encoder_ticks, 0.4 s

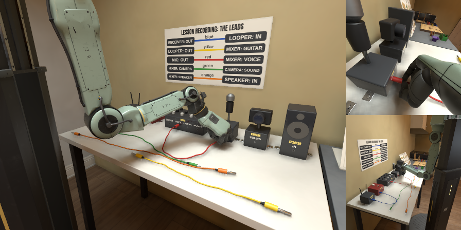R joints -24 0 102 -25 -72 84, 579 146 18, 26 34 -90, 65 -75 -9, 0, tips 20 46 127, 25 65 131, 8 53 77, -14 51 69. Torso joints 667. Base. Camera 217 -553 375, 19 94 -30, 98 -20 -1
1779,2044,3213,1758,1227,3000,0,20,46,127,25,65,131,8,53,77,-14,51,69,667,0,0,2048

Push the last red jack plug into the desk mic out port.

1783,2036,3238,1765,1217,2982,23,22,27,129,22,85,131,8,52,88,-14,48,79,667,0,0,2049
